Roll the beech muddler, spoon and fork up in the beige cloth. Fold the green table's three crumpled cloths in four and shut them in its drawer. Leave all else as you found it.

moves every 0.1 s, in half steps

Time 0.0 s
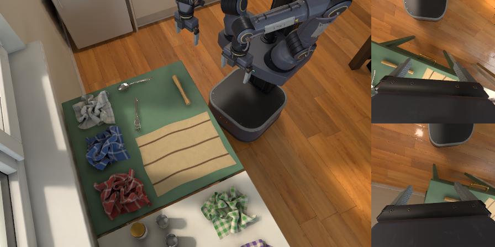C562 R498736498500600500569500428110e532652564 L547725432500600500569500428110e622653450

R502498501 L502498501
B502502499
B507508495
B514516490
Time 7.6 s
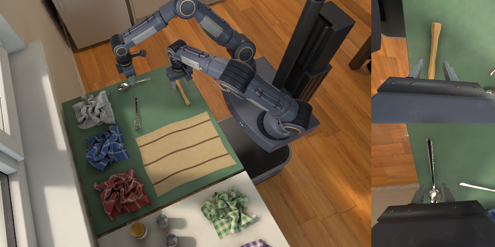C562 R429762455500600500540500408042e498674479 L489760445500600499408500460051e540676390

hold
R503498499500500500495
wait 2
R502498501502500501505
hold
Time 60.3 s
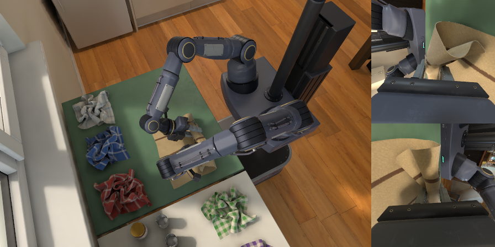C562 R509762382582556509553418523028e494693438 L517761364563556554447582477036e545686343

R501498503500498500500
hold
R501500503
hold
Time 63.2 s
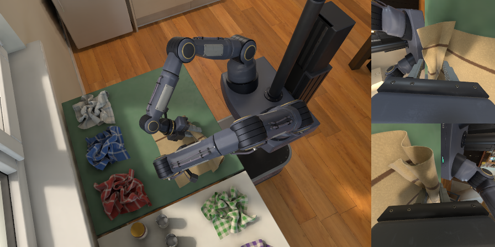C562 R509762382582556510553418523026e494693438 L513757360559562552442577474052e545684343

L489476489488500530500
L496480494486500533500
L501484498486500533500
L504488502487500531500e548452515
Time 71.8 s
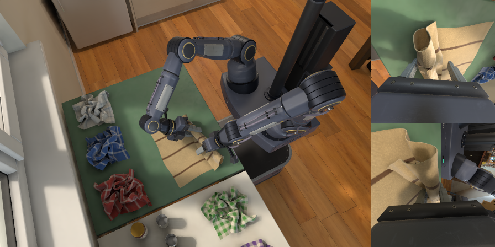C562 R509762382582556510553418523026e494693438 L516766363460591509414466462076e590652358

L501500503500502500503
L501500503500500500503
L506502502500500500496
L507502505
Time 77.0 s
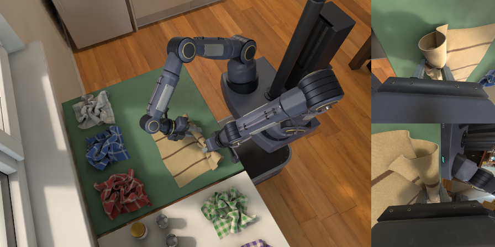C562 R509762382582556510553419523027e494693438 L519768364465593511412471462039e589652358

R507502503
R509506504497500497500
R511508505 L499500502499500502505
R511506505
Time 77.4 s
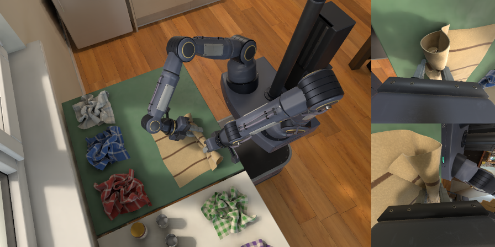C562 R511763383583555509552418523026e494693439 L519768364465593511412471462036e589652358

R510506502 L499498502499502502505
hold
R504502502 L497498501499500502505
R504502502
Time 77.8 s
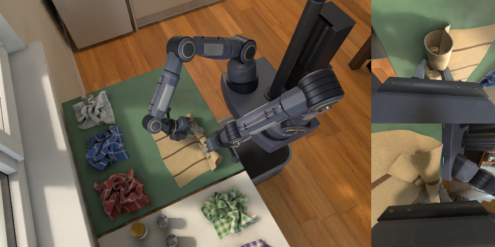C562 R512764383583555509552418523026e493693439 L519768364465593511412471462035e589652358

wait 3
R504500500500500500504
R506500500
R507498503500500500515
R506496502499500502512
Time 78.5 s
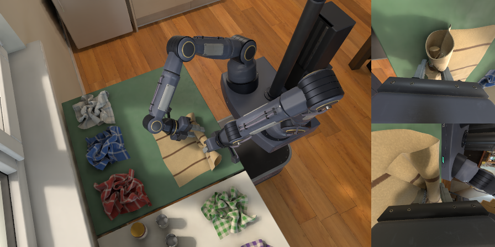C562 R513764383583555509552418523039e494693439 L519768364464593510412471462033e589652358

R501496503498500504510 L502498501500500500505
R497492501498500506500 L502498501
R494486500497500507513
R486482498497500512500
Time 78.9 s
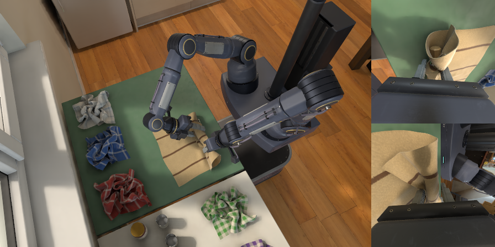C562 R512762383581558508555420525044e495690440 L519768364464593511412471462033e589652358

R481482499494500515518
R481482499492500519500
R485484500492500520506
R487486501489500526500
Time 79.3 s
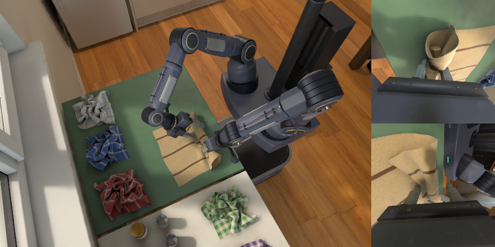C562 R508759382574567506563428528067e497684443 L519768364464593511412471462033e589652358

R490488503487500531504
R493490501486500533500
R495492502486500533500
R497494501486500533500
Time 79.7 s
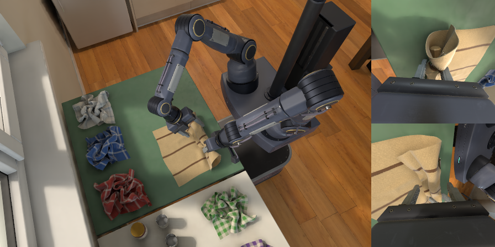C562 R506757382557582498577447534072e503674449 L519768364464593511412471462033e589652358

R502496501487500531506e538454522
R503498503488500530500
R505498504488500530500
R507498503487500531500
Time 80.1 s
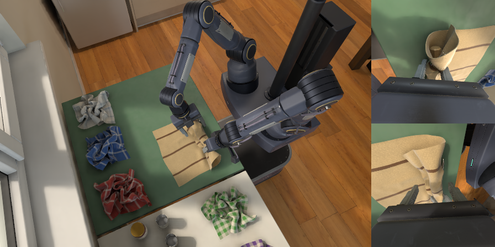C562 R506757383535593488588472539078e511665454 L519768364464593511412471462033e588652358

R509498504487500531500
R511498505488500530500
R511498505488500530500
R511498505489500526500
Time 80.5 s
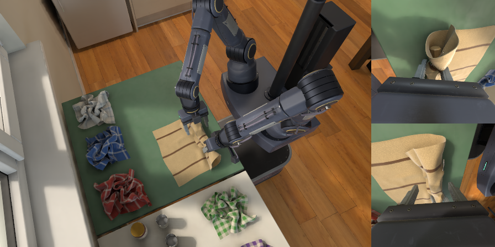C562 R508757383516597480591493540078e520658459 L519768364464593511412471462033e588652358

R510500506492500520500
R509500506495500513500
R506498502497500507500
R504498502
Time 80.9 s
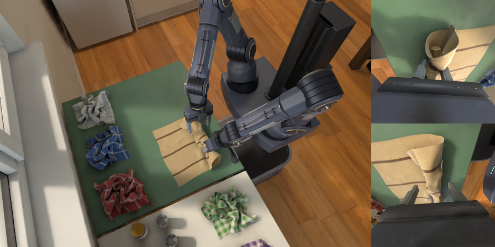C562 R509757384503597474591508540078e524656462 L519768364464593511412471462033e588652358

hold
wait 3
R502502501498500504500
R502506501498502506500
R502510501498502510500
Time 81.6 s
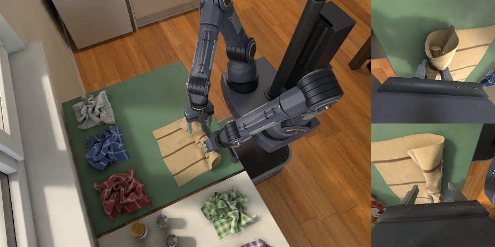C562 R510757384501596474591510540078e525655462 L519768364464593510412471462033e588652358

R501514498497500514497
R502520496494500515500
R502522496494500515500
R500524496494500515500
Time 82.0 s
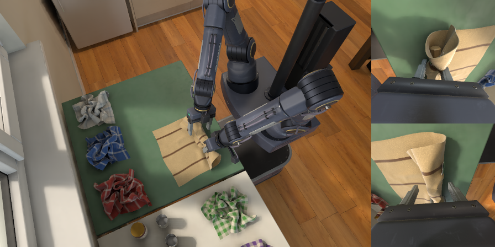C562 R510761383491595470590521539078e528654459 L519768364464593510412471462033e588652358

R500522496495500513500
R500520496496500509497
R497516497497500507500
R498510499498500504497
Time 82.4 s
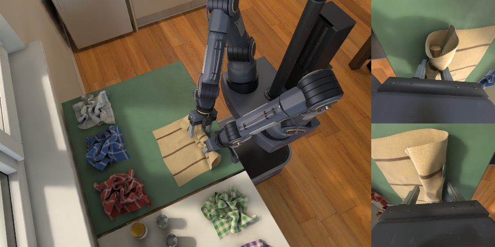C562 R509766382484593467588529538072e531654454 L519768364464593510412471462033e588652358

R502506501499500502500
R504504502499500502497
R505504504
R505504504500500500497
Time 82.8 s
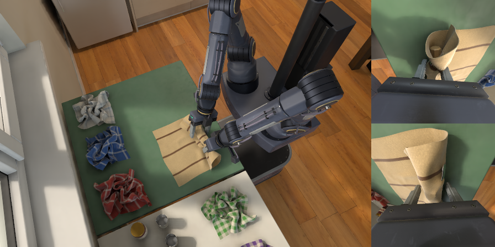C562 R509767382483593466587530538065e532654453 L519768364464593510412471462033e588652358

R505506504
R503504503500500500497
hold
R501504503500500500497
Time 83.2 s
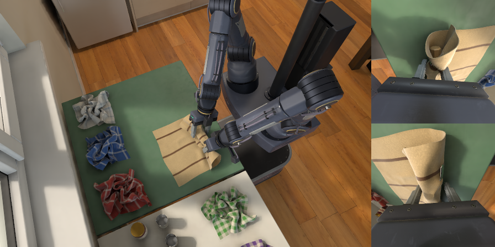C562 R510767382484593466588529538059e532654453 L519768364464593511412471462033e588652358

hold
R499504502499500502497
hold
R497502501499500502497
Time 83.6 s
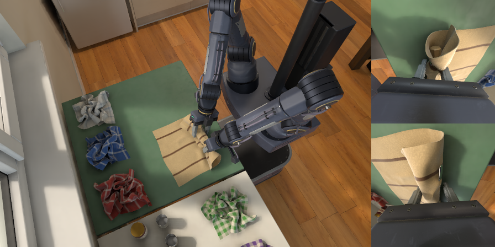C562 R511767382484593466588529538053e532654453 L519768364464593510412471462033e588652358

hold
R498502499499502502497 L501498503500500500505
hold
R500500500499500502497 L502498501
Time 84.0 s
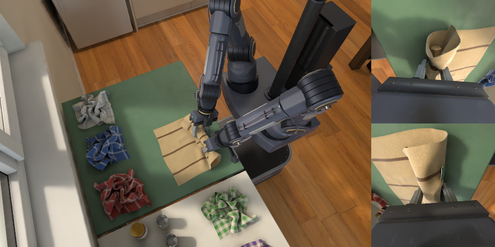C562 R510767383484593467588529538048e532654452 L519768365465593511412471462033e588652358

hold
R500500500499500502497
hold
R502500501500500500497
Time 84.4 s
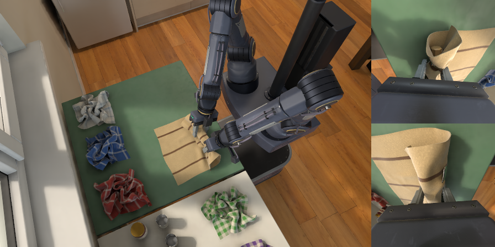C562 R510768382483593467588530538042e533654452 L519768364465593511412471462032e588652358

hold
R502500501500500500497
hold
R502498501500500500497
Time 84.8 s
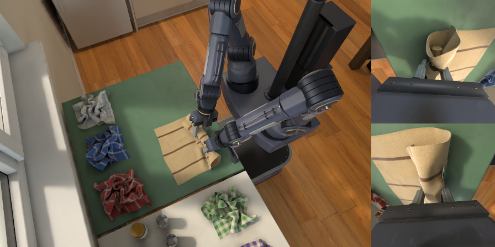C562 R510768382483593467588529538039e532654452 L519768364464593511412471462033e588652358

hold
hold
hold
hold
R499500502499500502497
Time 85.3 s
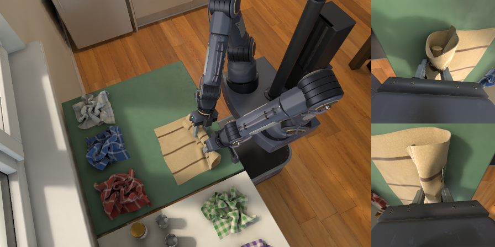C562 R510768382484593467588529538038e532654452 L519768364464593511412471462033e588652358

hold
R502500501500500500497
hold
hold
hold
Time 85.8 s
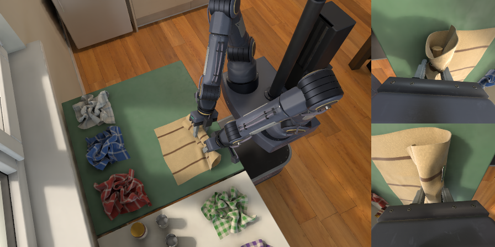C562 R510768382484593467588529538037e532654452 L519768364464593511412471462033e588652358

R502498501500500500500 L501498503501500498500
R501498503502500496500 L501498503502500494500
R499498502504500491497 L502498501506500490500
R499498502504500484500 L502498501509500484500
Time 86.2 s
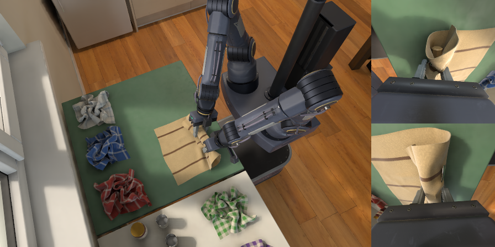C562 R510768382486594468588526538037e530655453 L519768365467594512411473462033e588652358

R501498503506500479500 L500496500509500478500
R501498503511500474500 L501496503511500474500
R501498503511498472500 L502496501512500470500
R502496501512498470500 L502496501513500469500
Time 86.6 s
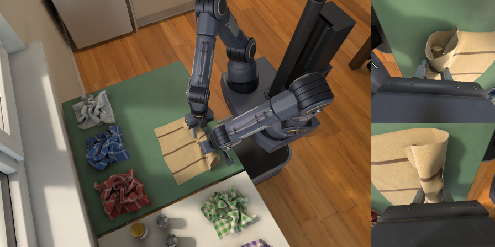C562 R510767382505597475592506540037e519660455 L519767364485597521408495461033e582654357

R504496502512500470500 L502496501512500470500
R504496502512500470500 L502498501512500470500
R501496503511500472500 L502498501512500470500
R501496503511500472500 L502496501512500470500
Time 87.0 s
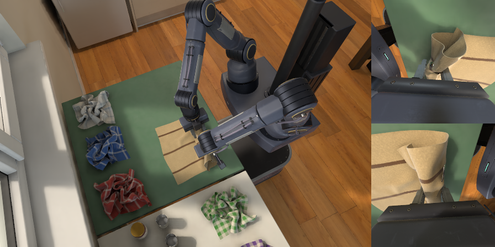C562 R510767382523596484591485540037e511666454 L519767364504596529409515461033e572658355

R501496503512500470500 L502496501510498470500
R502496501512500470500 L502496501510498470500
R501496503511500472500 L502494501512500470500
R503494503511500472500 L502494501512500470500
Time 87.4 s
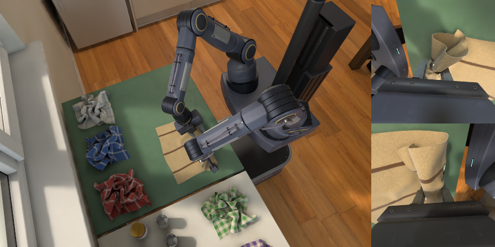C562 R510766382546588494584459536037e504673450 L519766364527588538416541464033e562663354

R504492502511500472500 L502494501513500469500
R502492501512498470500 L500494500513500469500
R502494501512498470500 L500492500512500470500
R501494503511500472500 L502492501512500470500e452544500
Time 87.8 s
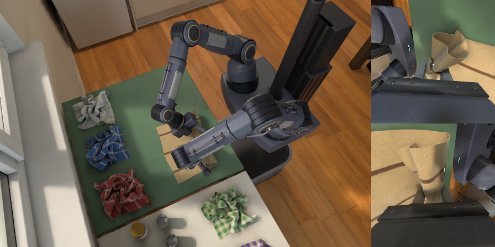C562 R511765382565576502572438532038e498682445 L519765364545576546427561469033e552671352

R503494503511500472500 L502494501510500470500
R503494503511500472500 L502494501510500470500
R502494501509500478500 L500494500511500474500
R502496501508498481500 L502496501508500480500
